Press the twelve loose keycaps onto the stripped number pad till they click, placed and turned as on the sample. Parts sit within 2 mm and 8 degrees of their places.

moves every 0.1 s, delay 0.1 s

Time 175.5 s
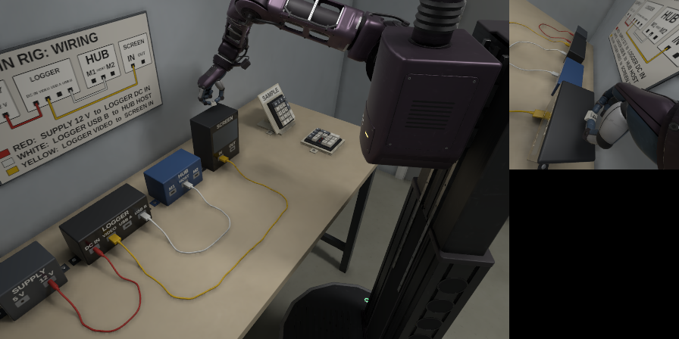C539 R471633496502600496413500451006t514525591i515549592m506537561r492534554l482533549e507549463

hold
R512502500500498500500
R527505502500497500500
R543508505500495500500e510490519
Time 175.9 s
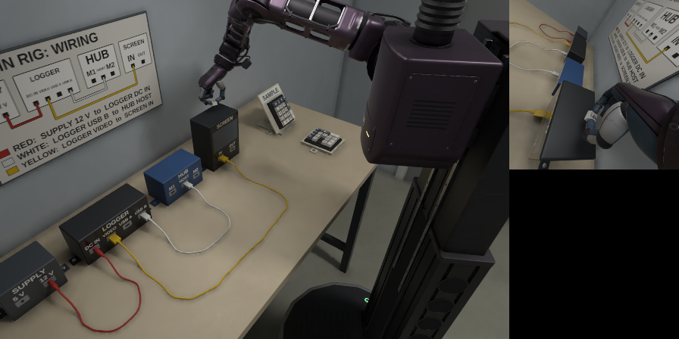C539 R473633496502600496413500450006t514525591i515549592m506537561r492534554l482533549e507549463

R551510506500494500500e512491525
R556512506500493500500e512494525
R557512505500493500500e511500524
R557512505500493500500e517497531
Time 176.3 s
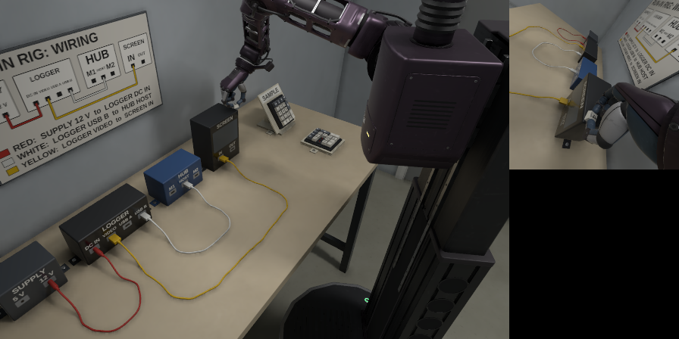C539 R491637499502600496417500444006t514525591i515549592m506537561r492534554l482533549e511546471

R556512506500492499500e519499533
R553511506500493499500e519500531
R549510505500494499500e521501530
R536507503500495500500e518501524
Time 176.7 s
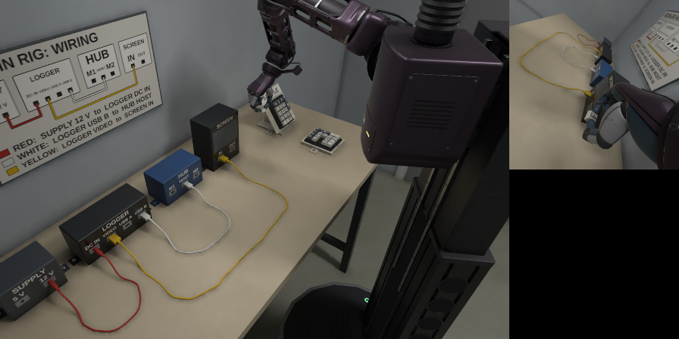C539 R515643502503600497423500436006t514525591i515549592m506537561r492534554l482533549e520545485

R526505502500496500500e512504517
R521504502500497499500e510502513
R523505502500498499500e529492526
R532506503500496499500e557484543
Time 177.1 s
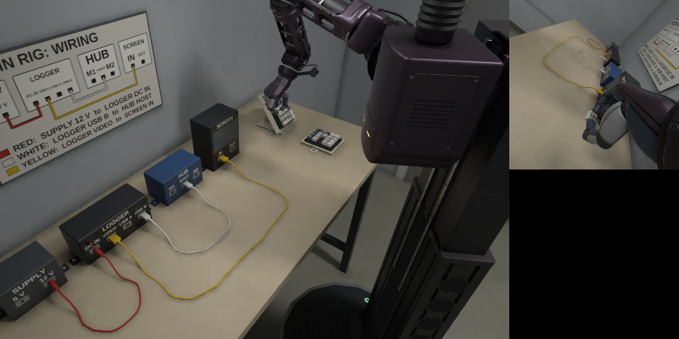C539 R524645503503600497426500433006t514525591i515549592m506537561r492534554l482533549e523546490

R542508505500495500500e573486549
R551510506500493500500e574496543
R554512505500493500500e567505533
R554516504500493500500e560511525
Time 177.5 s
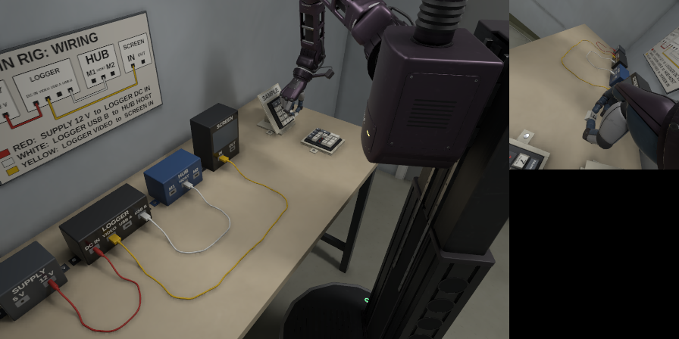C539 R542648506503600497431500427006t514525591i515549592m506537560r492534554l482533549e554542509

R551521504500494499500e553519520
R539532504500495499500e541531517
R525541502
R512540501501498500500
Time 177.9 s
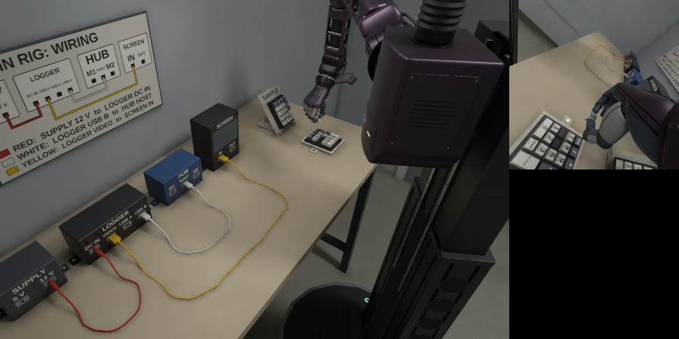C539 R558656507503600497437500423006t514525591i515549592m506537560r492534554l482533549e568548515

R504532500e522533507
R500524499e517525504
R499519499e514522503
R500511499
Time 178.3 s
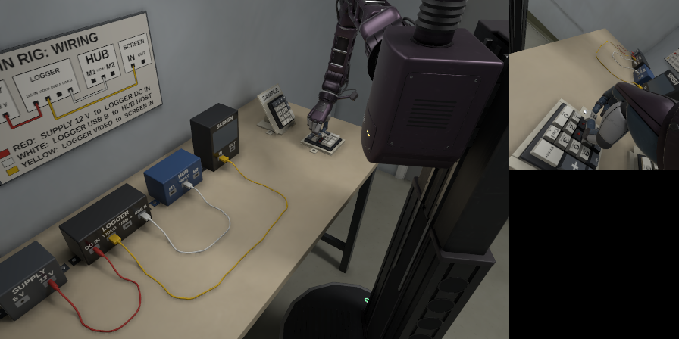C539 R561671508503600497438500421006t514525591i515549592m506537560r492534554l482533549e577563518

hold
hold
hold
R500500499
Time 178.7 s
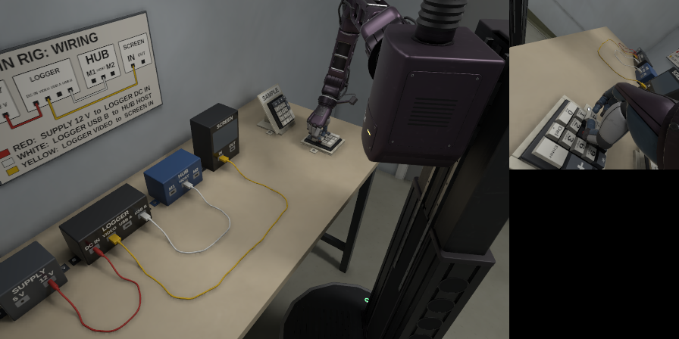C539 R561673508503600497438500421006t514525591i515549592m506537560r492534554l482533549e578564518

hold
R499501500500499500500
R497503500500497500500
R497506500500496500500
R498507500
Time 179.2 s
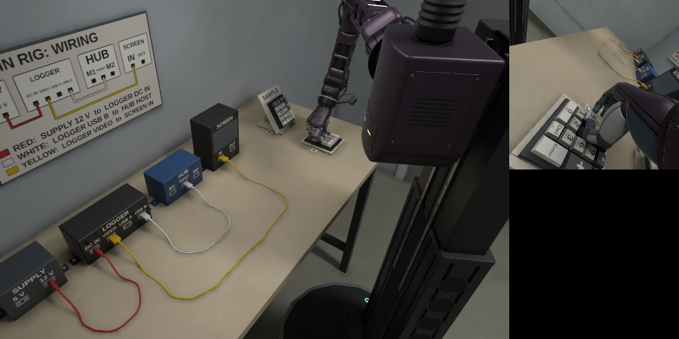C539 R560674508503600497440500420006t514525591i515549592m506537560r492534554l482533549e579566518

R499505500
hold
Ri500499500
Rt500501500i500500501
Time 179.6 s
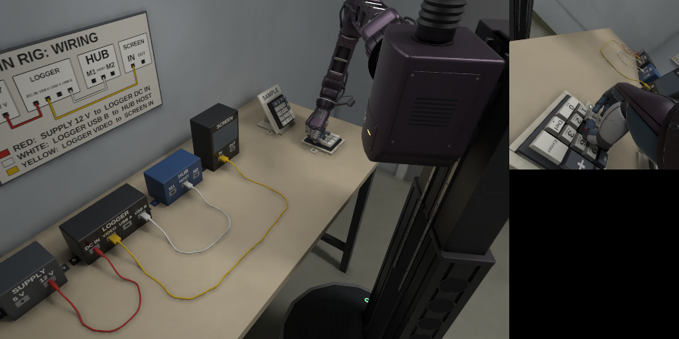C539 R560676508503600498441500419006t514524591i515549591m506537560r492534554l482533549e580568518

R500500499t500498500i500502500
Rt500495500i500505500
Rt500492501i499510499
Rt499492501i499508500m500500501r500500501l500500501
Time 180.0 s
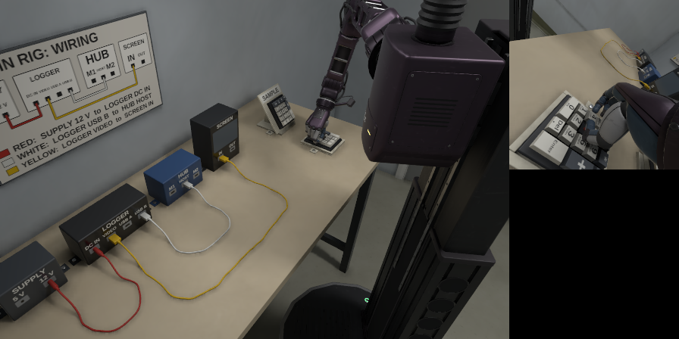C539 R560676508503600498441500419010t514522591i515553592m506537560r492534554l482533549e580568518

Rt499494500
Rt499495499m500500502
R501497501500500499500r500500501
R502490501501500499500
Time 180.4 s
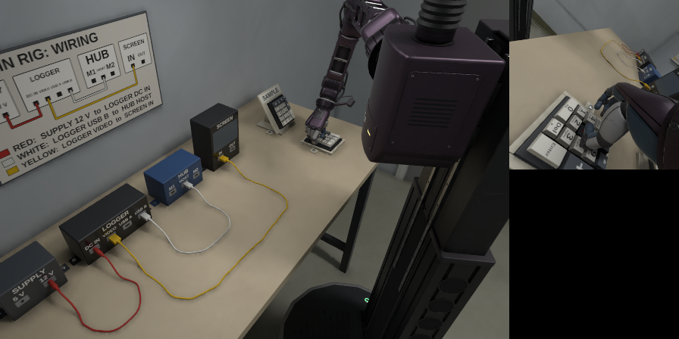C539 R560675508504600498441500419018t514517590i514559592m506537562r492534555l482533550e580567518

R502488502503500498500t500499500e493485499
R504491504505500496500t501504500e495487499
R505496505507500495500
R506498506507500495500t500504500
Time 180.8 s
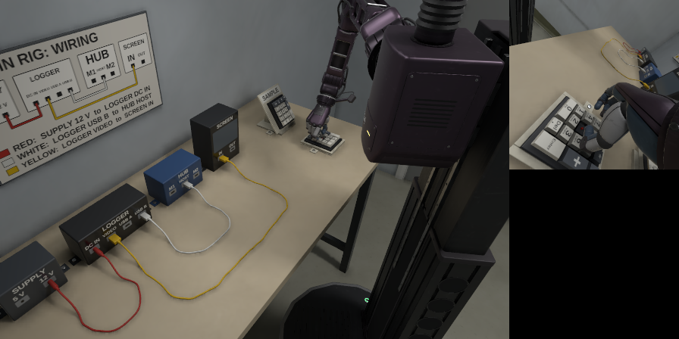C539 R561672510506600501441505419020t514515590i514559592m506537563r492534555l482533550e578563518

R504499505505500496500
hold
R501499500501500499500
hold
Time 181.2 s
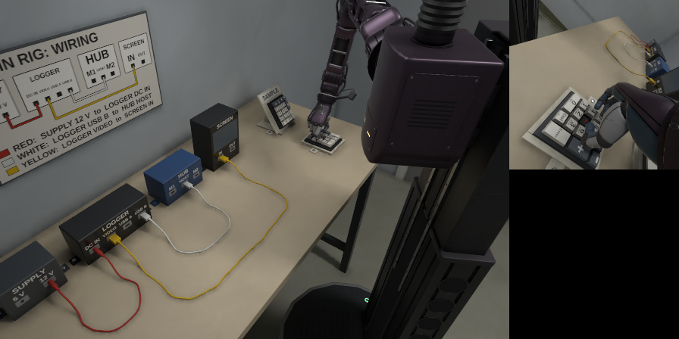C539 R563672512512599508442513420016t514519590i514559592m506537563r492534555l482533550e576561518

hold
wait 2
R499500498
R498501498
hold
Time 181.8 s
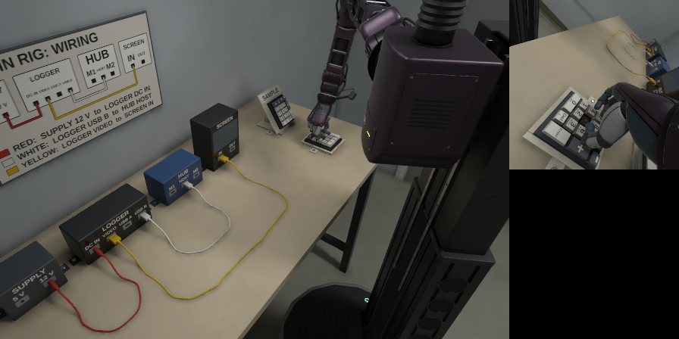C539 R563672512512599508442514420016t514519590i514559592m506537563r492534555l482533550e576561518

hold
hold
R503501502
R505504504
R505507504
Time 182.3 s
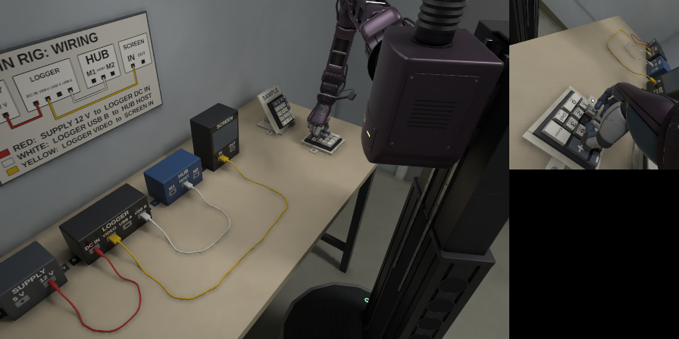C539 R564673513512599508442514420016t514519590i514559592m506537563r492534555l482533550e576562518

R503508502
R502509501
R502511502
hold
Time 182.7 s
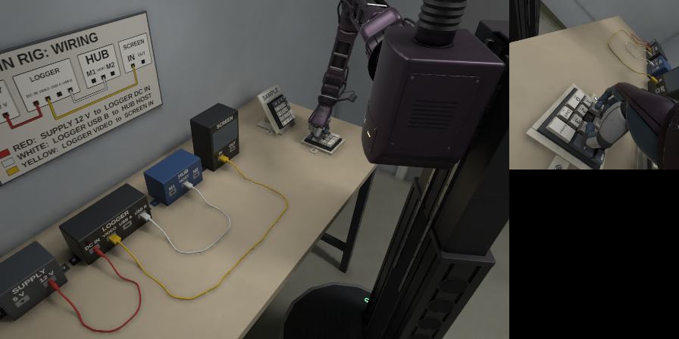C539 R564675513511599507442512420015t514519590i515558588m506537563r492534555l482533550e578564518

Ri499502504
Ri498503505
Ri498503506
Ri498503507
R503501503i498504507
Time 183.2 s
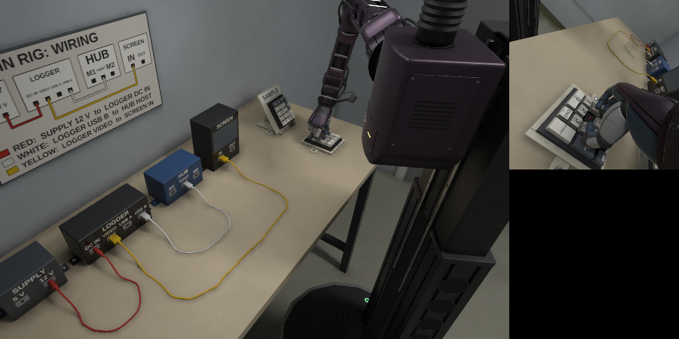C539 R564675513511599507442512420015t514520590i515558588m506537563r492534555l482533550e578565518

R503489503501500499500i498504508
R502473503500500501500i498504506
R500455500498500502500i499502503
R495443496497500503500i500498497
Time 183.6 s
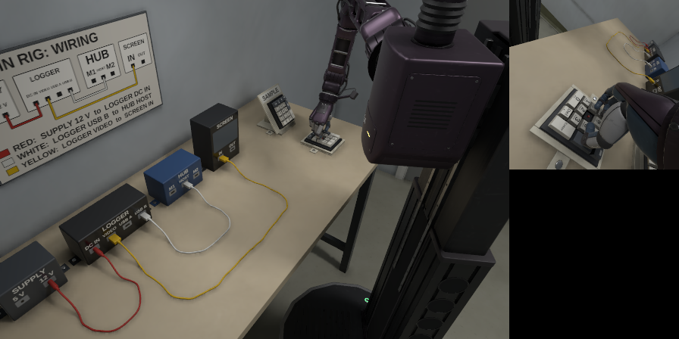C539 R565671514511599506442511420017t514520590i513562596m506537563r492534555l482533550e576560518

R489441493497501503500i501497496
R478449490497502503500
R466460485497504502500
R456472481498505502500
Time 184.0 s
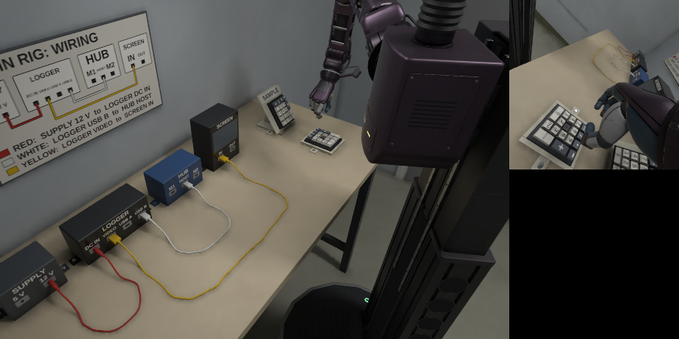C539 R559648511506600502440506420016t514519590i514559592m506537563r492534555l482533550e568538511

R450483478499506502500e490485491
R447490476500506502500
R446494476500507502500
R450495478501506502500
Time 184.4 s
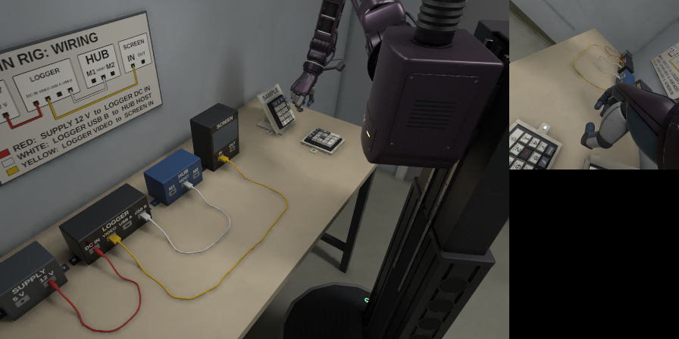C539 R540642503504600501434504425016t514519590i514559592m506537563r492534555l482533550e563534508

R456496480501505502500
R465496484500504502500
R475497488500503501500e482499494
R480497490499503500500e450493476
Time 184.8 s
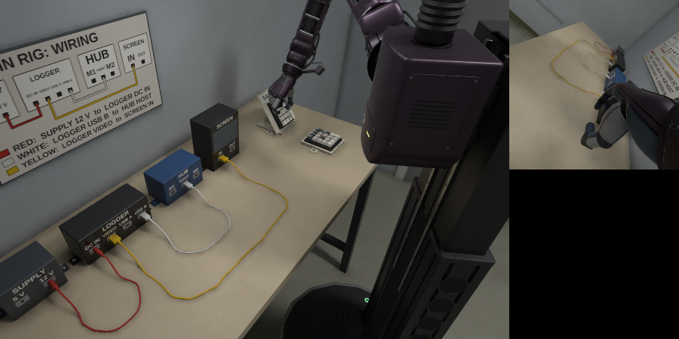C539 R524640496502600501429503430016t514519590i514559592m506537563r492534555l482533550e557533506

R476497489500503501500e428493460
R470498488501503502500e429498455
R463498485502504502500e439504453
R457496482501505502500e443508446
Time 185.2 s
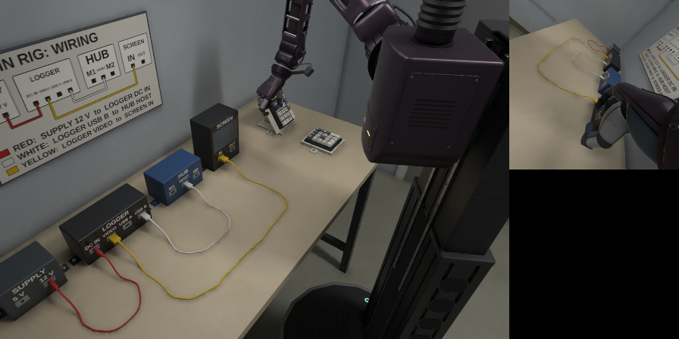C539 R516639493502600501427503432016t514519590i514559592m506537563r492534555l482533550e537531494

R451495478501506502500e446510439
R447495476501507503500e455512439
R447495475501507502500e467512445
R447495476501507502500e475512449
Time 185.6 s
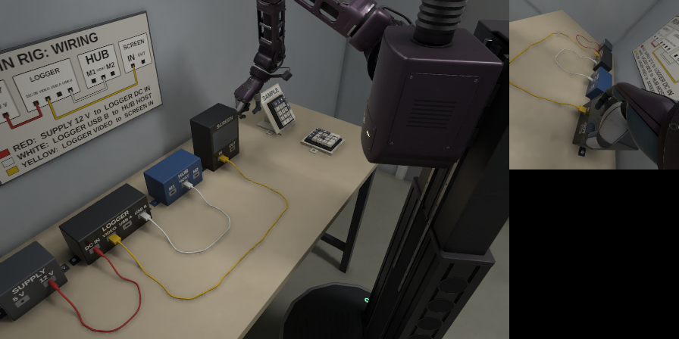C539 R495638484500600503421502439016t514519590i514559592m506537563r492534555l482533550e514536467

R447494477501506502500e481512453
R447494477501506503500e485513457
R452494479501506502500e489511465
R463495483501505502500e493509476
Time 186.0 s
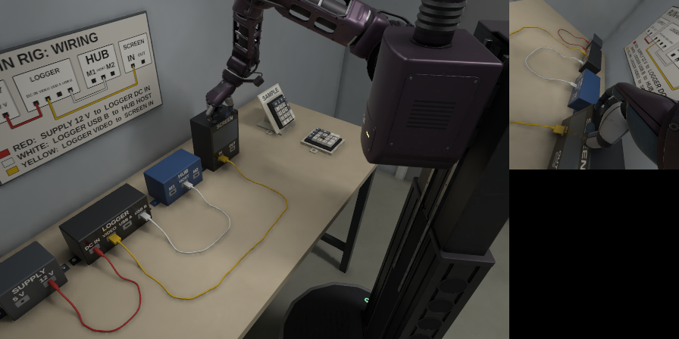C539 R474636475498600504417501445016t514519590i514559592m506537563r492534555l482533550e507541450

R476496490501504501500
R490498496
hold
R501499500500500501500
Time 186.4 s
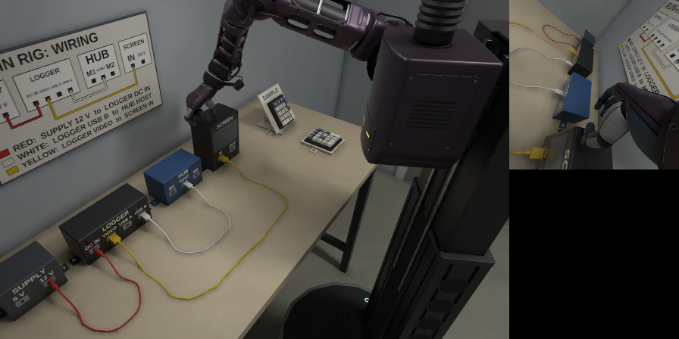C539 R465635472498600505414501449016t514519590i514559592m506537563r492534555l482533550e506542446

R501499499
hold
hold
hold
R502499500
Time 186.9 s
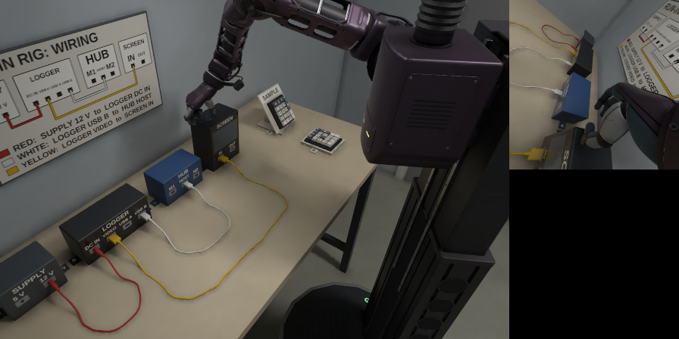C539 R465635472497600504414500449016t514519590i514559592m506537563r492534555l482533550e506542446

hold
R502498500
hold
hold
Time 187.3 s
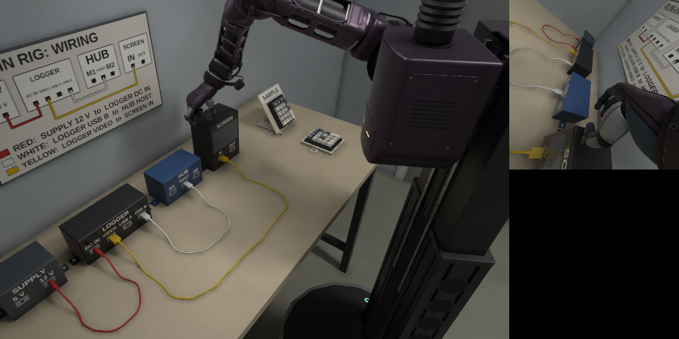C539 R466635472497600505414500449016t514519590i514559592m506537563r492534555l482533550e506541446

hold
B500499499
B503493490
R501500499 B508482473
B512470455
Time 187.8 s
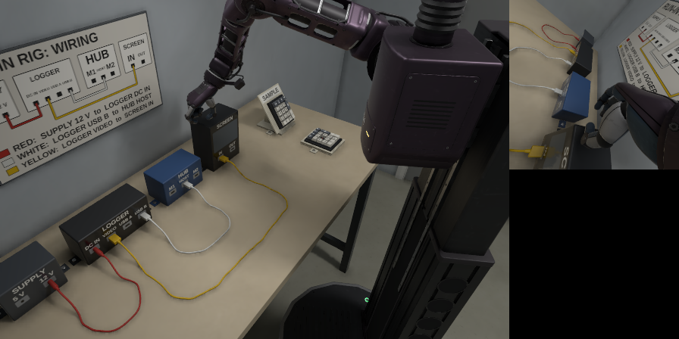C539 R466635474497600505414500449016t514519590i514559592m506537563r492534555l482533550e507542448

B515462443
B516458438
B515460441
B513467452
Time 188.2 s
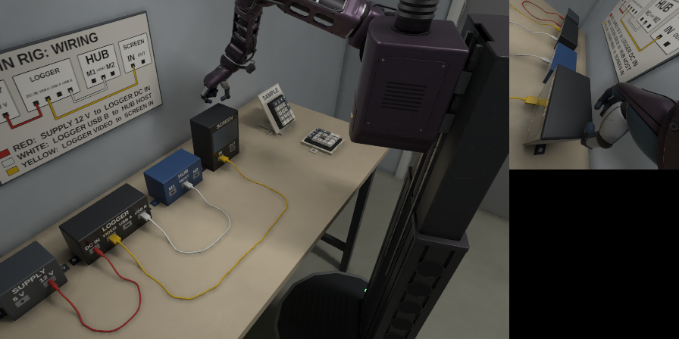C539 R476635508498600505407500463016t514519590i514559592m506537563r492534555l482533550e512542476

B509479469
B503492487
hold
hold
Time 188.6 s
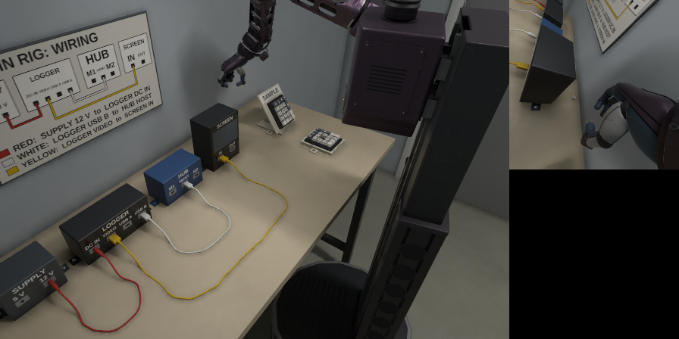C539 R485635530498600505404500473016t514519590i514559592m506537563r492534555l482533550e517541493

hold
hold
hold
hold
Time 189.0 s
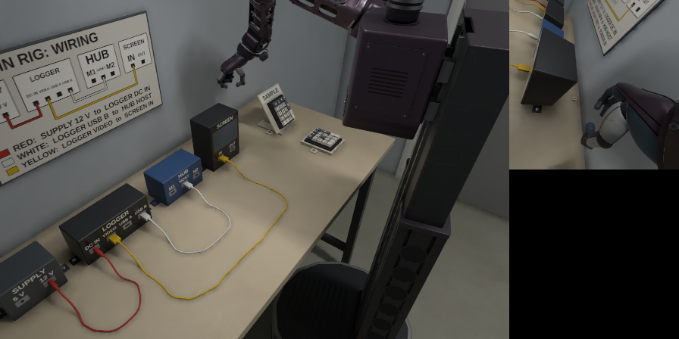C539 R485635529498600505404500473016t514519590i514559592m506537563r492534555l482533550e517542493

hold
R496502498504495501500
R491506500508488503500
R485511500512482505500
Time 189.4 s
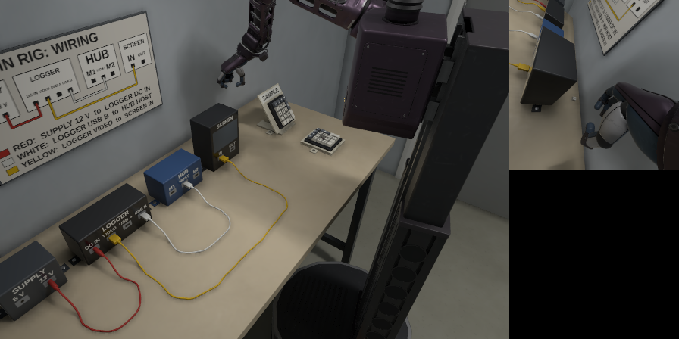C539 R484636529497600508405500469016t514519590i514559592m506537563r492534555l482533550e516543493

R481513500515478507500
R479514499516476509500
R479514500515475510500e496521505
R481513500514475511500
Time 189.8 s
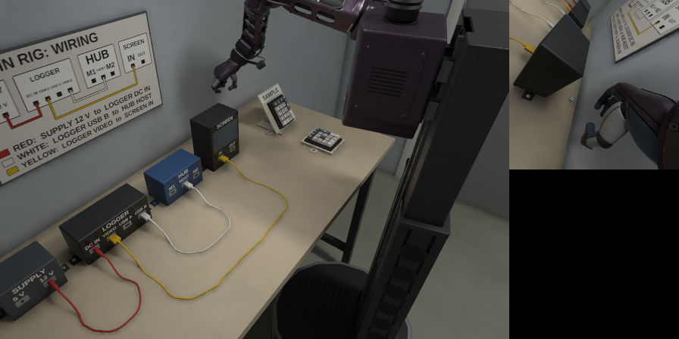C539 R476641530483596524418500442016t514519590i514559592m506537563r492534555l482533550e514551493

R482514501513477512500e494530500
R480517499511479512500e488550484
R478520493509482511500
R476525485505487507500e494551481
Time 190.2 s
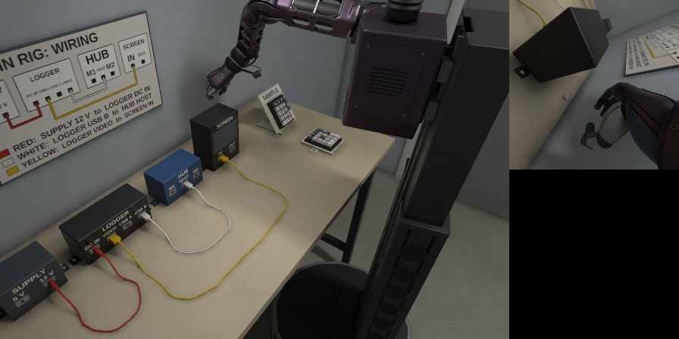C539 R469646531464588530437500423016t514519590i514559592m506537563r492534555l482533550e512561491

R477528481503494504500e498537490
R478530480501498502500e501526498
R480529480e502518504
R482528482e504515507
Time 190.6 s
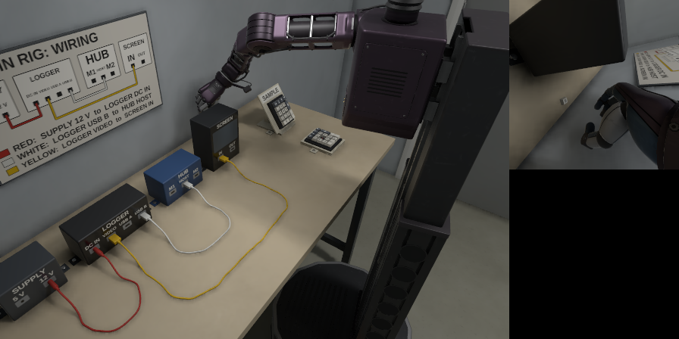C539 R459656525454584529447500415016t514519590i514559592m506537563r492534555l482533550e510577486

R484527484e505516509
R489523489e505518510
R494521492e506516508
R497519494e506516509
